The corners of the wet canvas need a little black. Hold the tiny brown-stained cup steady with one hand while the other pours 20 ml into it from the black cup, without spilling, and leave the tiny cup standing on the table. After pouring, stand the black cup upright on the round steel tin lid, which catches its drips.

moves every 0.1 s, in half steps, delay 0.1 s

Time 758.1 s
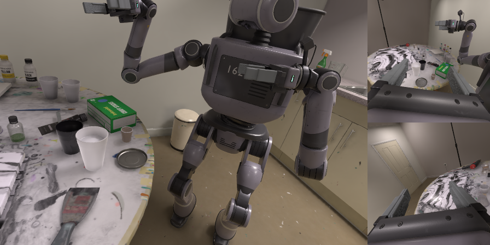C528 R438506416449508415418525552094e452569484 L544529391401508512513511599094e622593380

hold
R501502498
R502506492506496502500
R504512485513490506500
R509522475521484508500e494482521
R511534466528478510500e492474529
R514542462536474512500e490468530
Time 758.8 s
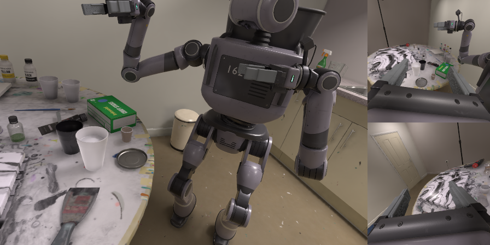C528 R439509413454514412414517548094e451568487 L544529391401508512513511599094e622593380

R516552463541468511500e491462535
R520562466541462509500e492456537
R520568472542458507500e493450542
R516568479541458503500e493440540
R513566489537458500500e497434543
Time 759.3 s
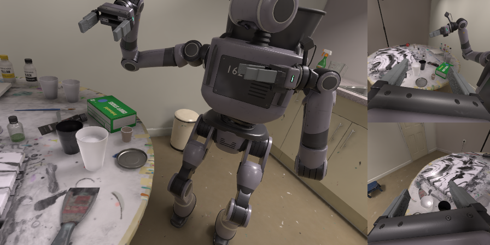C528 R444525404480544412402495520094e448557496 L544529391401508512513511599094e622593380

R509560496532460496500e500430539
R501550502525464490500e502426532
R492538506518470488500e505424526
R483526510511476489500e510422525
R473512509505482489500e512424518
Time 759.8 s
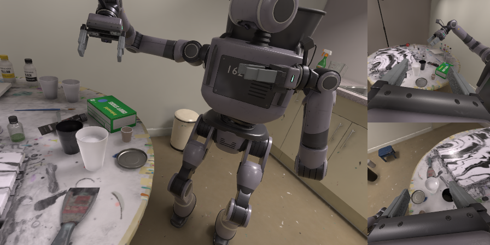C528 R445540403512566426401500484094e449537506 L544529391401508512513511599094e622593380

R462498508499490489500e515424512
R455490506496496493500e517428507
R448482507492502498500e518434503
R446478506491506502500e518440501
R448474507491508504500e517448498
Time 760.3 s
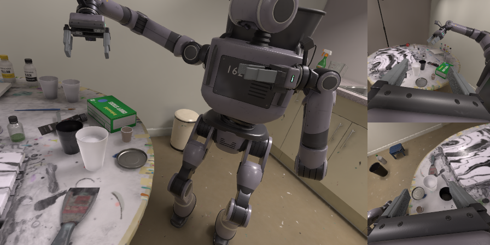C528 R434539405523565427403507476094e453517509 L544529391401508512513511599094e622593380

R453474506490508506500e516456496
R460476503492506506500e514464495
R468480504494506507500e510474494
R477486502495504505500e509482498
Re504492499
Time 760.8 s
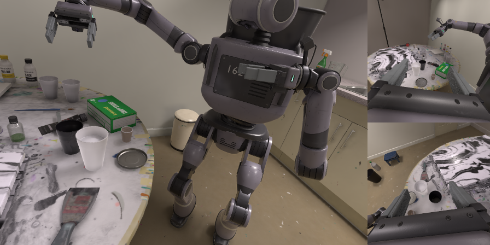C528 R421533407515560421402501482094e457506508 L544529391401508512513511599094e622593380

R498498501500502500500
R500500500
hold
hold
R500502500 L500502500
R500510500e500512500 L500510500e500510500
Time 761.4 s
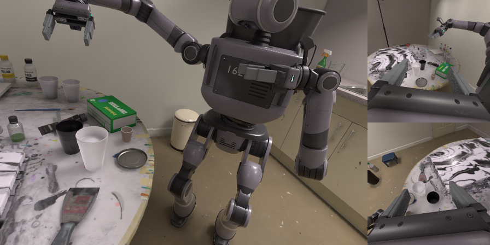C528 R420532407513559420401500484094e457505508 L544529391401508512513511599094e622593380

R500520500e500522500 L500520500e500520500
R500530500e500532500 L500530500e499530498
R500538500e500540500 L500538500e500538500
R500548500e499546502 L500548500e505548505
R500550500e499546502 L500550500e506548508
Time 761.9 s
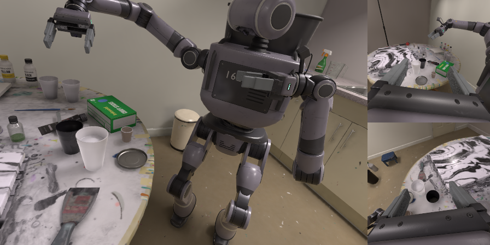C528 R420539407513559420401500484094e457511508 L544535391401508512513511599094e622599380

R500548500e499544502 L500548500e505546505
R500544500e500542500 L500542500e501542502
R500538500e500540500 L500538500e499538498
R500538500e500540500 L500538500e499538498
R500542500e500540500 L500540500e500540500
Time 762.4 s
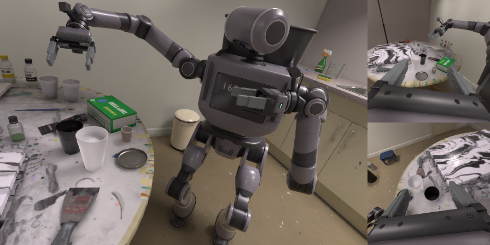C528 R420551407513559420401500484094e457523508 L544548391401508512513511599094e623612381

R500540500e500538500 L500540500e500540500
R500540500e500540500 L500540500e500540500
R500538500e500540500 L500538500e499538498
R500540500e500540500 L500540500e499540498
R500542500e500542500 L500542500e500542500
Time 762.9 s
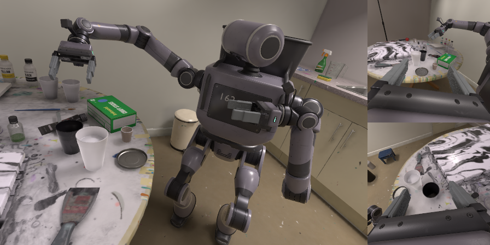C528 R420562407513559420401500484094e457534508 L544559391401508512513511599094e623623381

R500542500e500542500 L500542500e500542500
R500540500e500540500 L500540500e500540500
R500538500e500540500 L500540500e500540500
R500540500e500540500 L500540500e500540500
R500538500e500540500 L500538500e499538498
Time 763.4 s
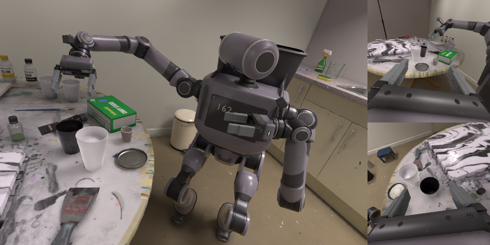C528 R420574407513559420401500484094e457546508 L544570391401508512513511599094e623634381

R500536500e502538501 L500534500e495536495
R500528500e502534499 L500528500e491530489
R500518500e502522499 L500518500e494520492
hold
hold
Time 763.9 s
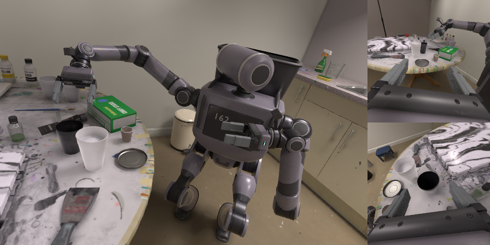C528 R420582407513559420401500484094e457555508 L544578391401508512513511599094e622643380

hold
hold
hold
R500506500500498500500 L486506505
R500512500502496501500 L471512509501502498462
R499520498504494501500 L453520514501504496500
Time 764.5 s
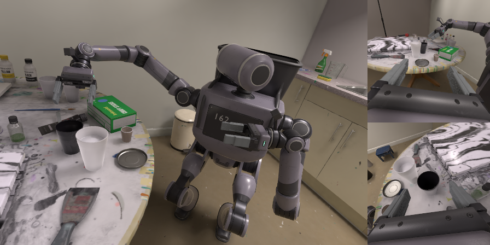C528 R420582407514559420401500483094e457555508 L543579391401508512513511599094e621643380

R499526496504494501500 L439526519502506494500
R499532498504492501500 L423532524504506493500
R499532498506492502500 L414536526504506495500
R499528496506492502500 L410538527502506494500e453504529
R499524496504494501500 L410538527502506492500
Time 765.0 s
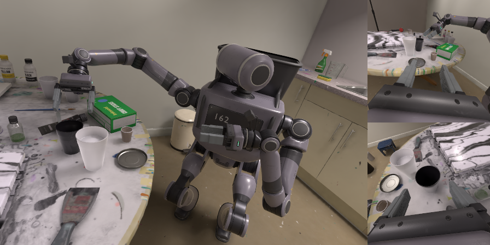C528 R420589406518562424403500477094e455557505 L525586397402512518519508598056e612643384

R499518498502496501500 L411536530504506493500
R498512499 L409538529504506493500
R500506500500498500500 L412536528504506495500
L412536528504508495500e459480507
L411536530504508493500e465464482
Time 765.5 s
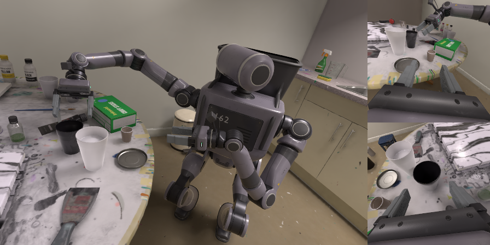C528 R419594406521564426404500473094e453559503 L501596405405518524525505597056e600642390

L412534528502506492500e465456476
L421530522502504494500e467456478
L437524518503504497500e472458480
L455516513503504497500e479464484
L471510509e486476490
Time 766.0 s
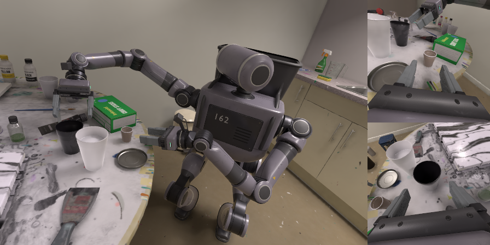C528 R420594406521564426404500473094e453559503 L479605412407523530531501595056e590631385

L485506502e493488496
hold
hold
hold
hold
L500498500e506480477
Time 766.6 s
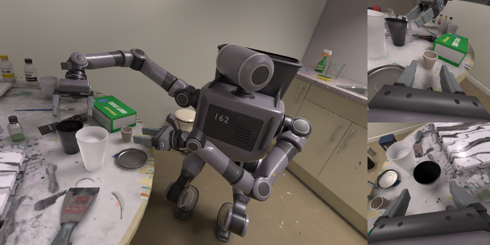C528 R420594406521564426404500473094e453559503 L475607413408524531532500595056e588628384

Le510458455
L500498500e512446449
L500498500e510444455
L500496500e509442461
L500498500e508438465
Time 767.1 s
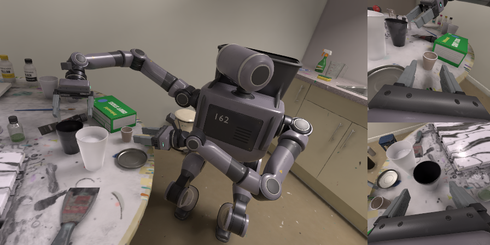C528 R420594406521564426404500473094e453559503 L475607413408524531532500595056e590617375

R501504496 L497500503e502448476
R503512488 L490502506e493472494
R506520477 L481504509e486486506
R509530465 L471506515e475484514
R512536458 L467508514e472486517
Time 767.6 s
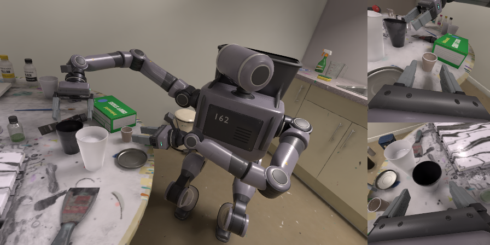C528 R420596403521564426404500473094e453559501 L473607414408524531532500595056e589607371

R510538457 L467510514
R511534461 L470506511
R509528467 L475506510
R507520475 L478506506
R505516481 L482504505
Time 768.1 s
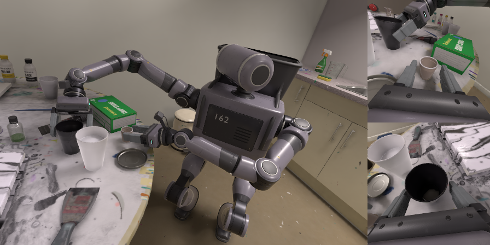C528 R423605393521564426404500473094e451559493 L464609418408524531532500595056e582604376

R504512486 L486502505
R502506492
hold
hold
hold
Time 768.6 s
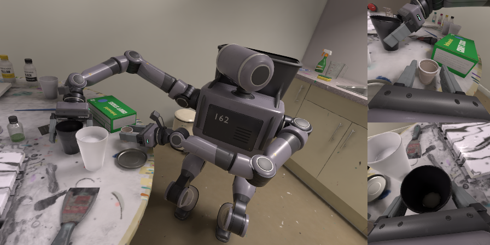C528 R424608389521564426404500473094e450559491 L461610419408524531532500595056e580603378

R501502498500500500497 L501502498500500500497
R499502496 L501504498500500500496
L499504498
R500500500502500501496
R500500500500500500497 L500500500500500500497
R500500500500500500500
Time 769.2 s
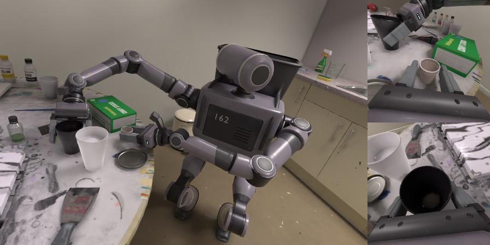C528 R424608389520564426404500473088e450559490 L461610418408524531532500595049e580603378

R500502500500500500497 L500500500500500500497
R500500500
R500500500500500500497 L500500500500500500497
hold
R500500500500500500497 L500500500500500500497
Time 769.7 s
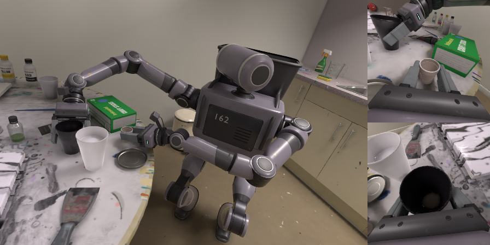C528 R424608389521564426404500473082e450559490 L461610418408524531532500595043e580603378

hold
R500500500500500500497 L500500500500500500497
hold
R500500500500500500497
hold
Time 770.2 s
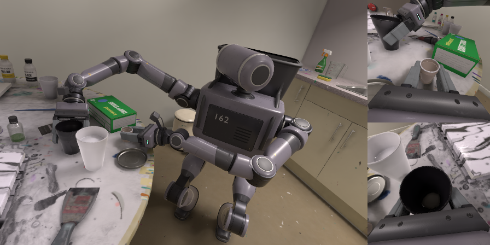C528 R424608389521564426404500473073e450559490 L461610418408524531532500595039e580603378

R500500500500500500497
hold
hold
R500486500
R500474500
R505464504498496506500
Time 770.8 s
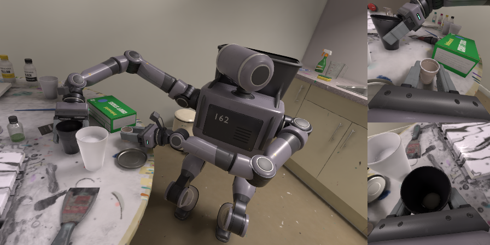C528 R424607389521564426404500473071e450559490 L461610418408524531532500595040e580603378

R511464507495490509500
R518468511494484515500
R523474515492480521500
R526478518489478524500
R526484519489476526500
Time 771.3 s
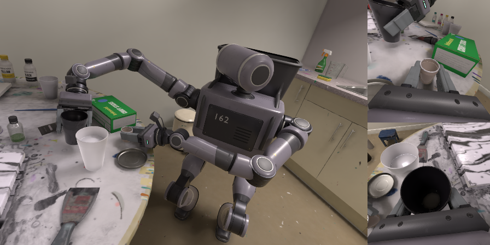C528 R427598391521563426408488463071e451558494 L461610418408524531532500595040e580603378

R528488518491474526500
R528488518491474526500
R528490518489474526500
R526492518489476526500
R526496518493476525500e502516521
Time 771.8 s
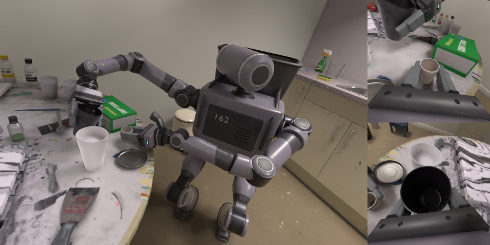C528 R435595396524561424425462446071e452563503 L461610418408524531532500595040e580603378

R527498516495474526500e502512515
R525498513495474526500e501510511
R523500513495474526500
R522502512497474526500
R520504510501474527500
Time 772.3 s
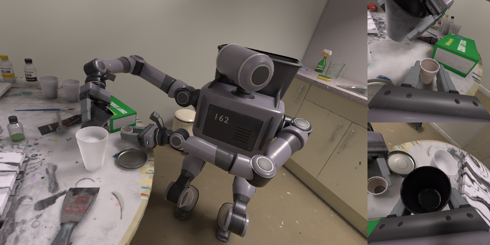C528 R442594400527563427452443434071e452567508 L461610418408524531532500595040e580603378

R519506507503474528500
R519510507503474526500
R515512504505474526500
R514512504507474527500
R512514501509476527500
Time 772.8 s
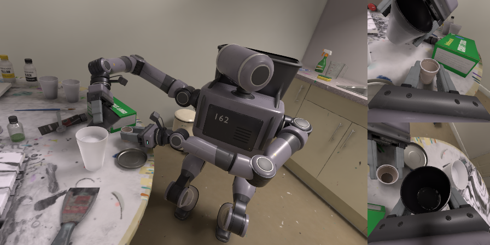C528 R447596402527571435486436424071e452565506 L461610418408524531532500595040e580603378

R510516501509478527500
R509516498508478523500
R507512498507482521500
R502510499506488516500
R502504501504492509500
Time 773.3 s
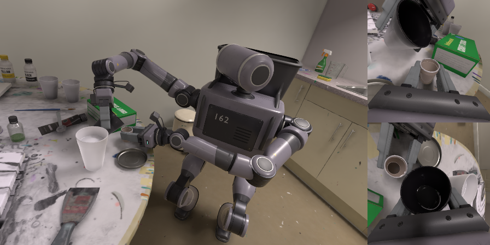C528 R449600402522582446516443420071e453558502 L461610418408524531532500595040e580603378

R500504500503496505500
hold
hold
hold
hold
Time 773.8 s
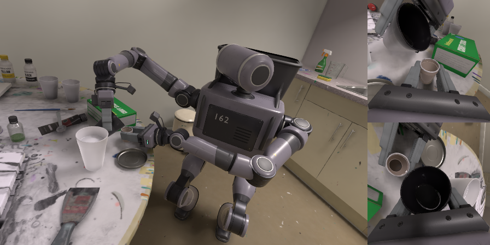C528 R450601402520584449522445419071e454557501 L461610418408524531532500595040e580603378

hold
hold
hold
R506496502494500507500
R510496503486500515500
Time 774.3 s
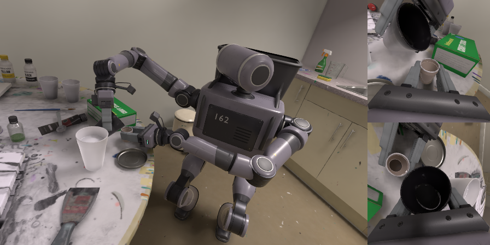C528 R450601402520584449522445419071e454557501 L461610418408524531532500595040e580603378

R511496505480500519500
R511496507480500521500e507526543
R509494506479500523500
R507492506482500522500
R503490505485500517500
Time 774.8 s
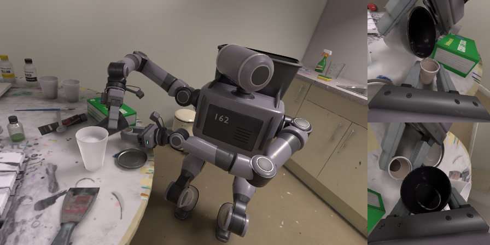C528 R452600403505576435533437429071e455563511 L461610418408524531532500595040e580603378

R501490502488500513500
R501492502491500510500
R502494501494500507500
R500496500496500505500
hold
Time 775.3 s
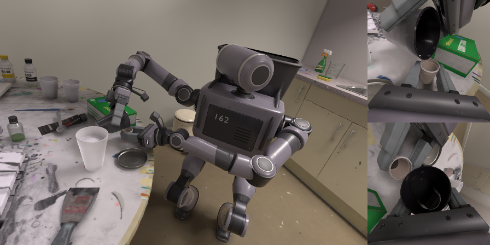C528 R453598404497569427541434436071e458563516 L461610418408524531532500595040e580603378

R500498500498500501500
R500498500498500501500
hold
hold
hold
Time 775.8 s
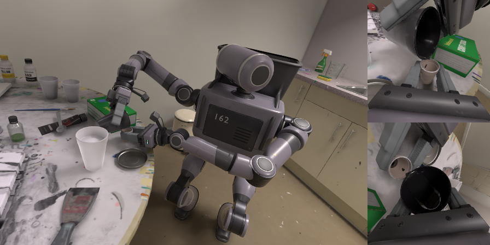C528 R453597404496567426542434437071e458562517 L461610418408524531532500595040e580603378

hold
R500500500499500502500
hold
R502498501498500501500
hold
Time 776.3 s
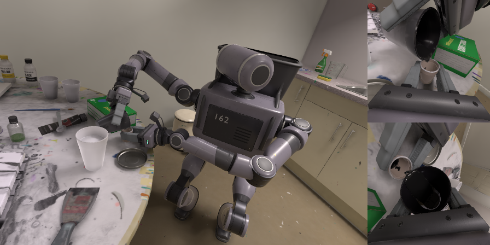C528 R453597404495567426542434438071e459562517 L461610418408524531532500595040e580603378

R500498500498500501500
hold
R499498502499500502500
R499498502499500502500
hold
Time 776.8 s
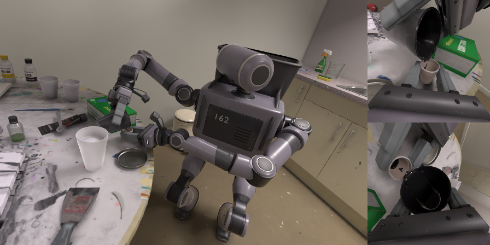C528 R453597404494566425543434439071e459562517 L461610418408524531532500595040e580603378

R500500500498500501500
hold
hold
hold
R500498500
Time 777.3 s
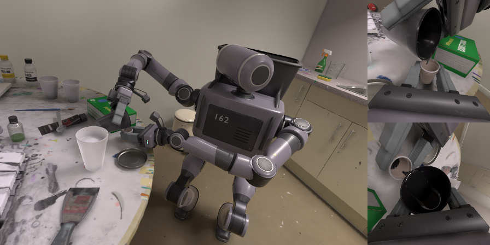C528 R453597404494565424544434440071e460561518 L461610418408524531532500595040e580603378

R500498500499500502500
hold
hold
hold
hold
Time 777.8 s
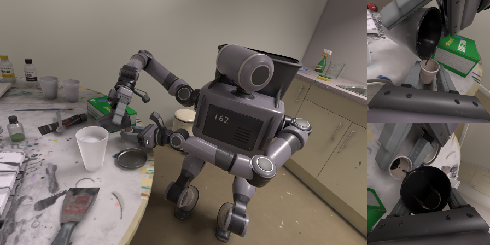C528 R453597404493565424544434440071e460561518 L461610418408524531532500595040e580603378

R502498501499500502500
hold
hold
R500500500498500499500
hold
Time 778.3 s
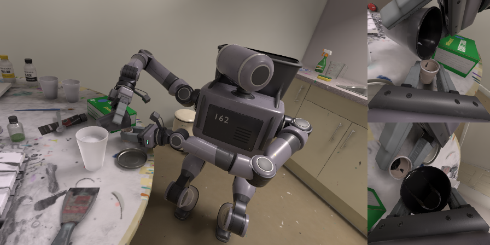C528 R453596404493564424545434440071e460561518 L461610418408524531532500595040e580603378

R500500500499500502500
hold
hold
hold
hold
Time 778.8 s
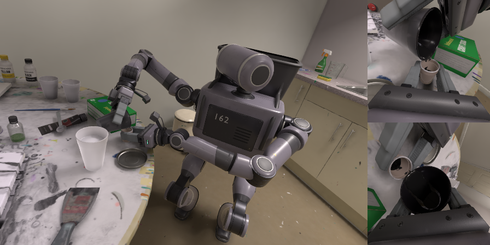C528 R453596404492564423546434440071e460561518 L461610418408524531532500595040e580603378

R500498500498500499500
hold
R500498500499500502500
R500500500499500502500
hold
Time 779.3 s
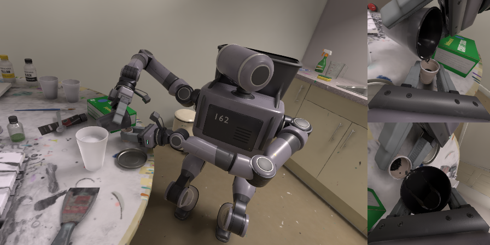C528 R453596404492563423546434441071e460561519 L461610418408524531532500595040e580603378

R499498502498500501500
hold
R500500500
hold
hold
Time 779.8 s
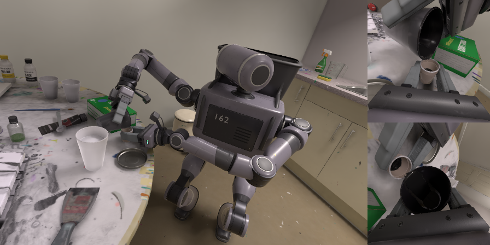C528 R453596404491562422546433442071e461560519 L461610418408524531532500595040e580603378

hold
hold
R500498500499500502500
hold
R502498501498500501500
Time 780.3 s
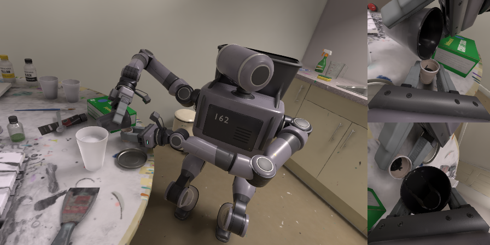C528 R453596404491562422547433442071e461560519 L461610418408524531532500595040e580603378

R502500501498500501500
hold
R500498500499500502500
hold
R498502499503500497500
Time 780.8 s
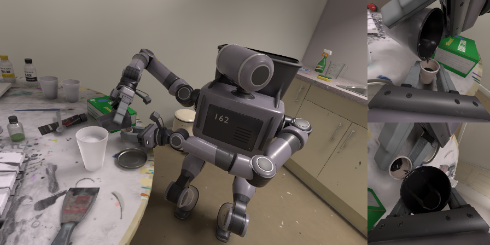C528 R454596404490561421548433443071e462560520 L461610418408524531532500595040e580603378

R496506499509500490500
R499510498514500485500
R499512498515500481500
R499514498515500481500
R497514497517500482500
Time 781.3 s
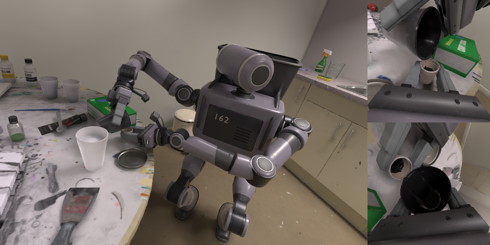C528 R453597404497568427541434437071e458563516 L461610418408524531532500595040e580603378

R497512497517500482500
R497508497515500483500
R499504498509500490500
hold
hold
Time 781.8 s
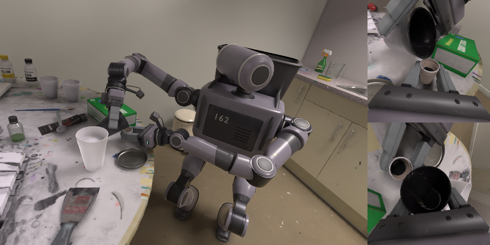C528 R452600403507577437532438428071e454564509 L461610418408524531532500595040e580603378

hold
R500498500501500498500 L500500500500500500520
R500496500502502494500
R500496500503504490500
R502494501507506483500
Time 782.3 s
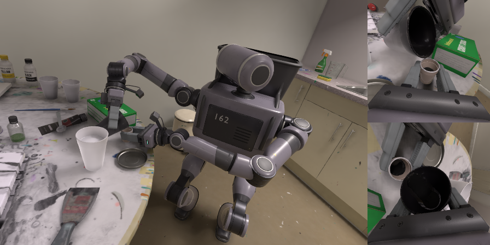C528 R452600403509578438530438427071e454564509 L461610418408524531532500595040e580603378

R502490501509508475500
R501486502510510470500
R503486503511512468500
R506486502511512468500
R506486500511512468500
